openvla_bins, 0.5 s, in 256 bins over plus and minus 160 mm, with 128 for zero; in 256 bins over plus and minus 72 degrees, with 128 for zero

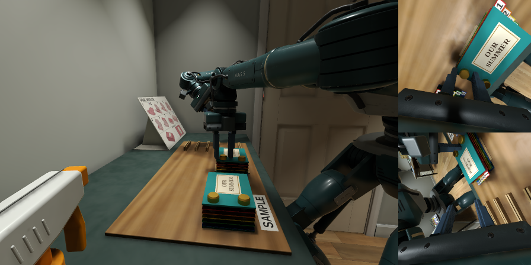R 77 -69 697, 61 71 -36, -53 70 48, 42. L 71 62 532, 0 98 20, 99 -4 16, 30. Base. Camera 887, 0 -98 -21

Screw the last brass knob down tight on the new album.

128 128 128 128 128 128 98 128 128 128 128 139 130 33 128 128 128
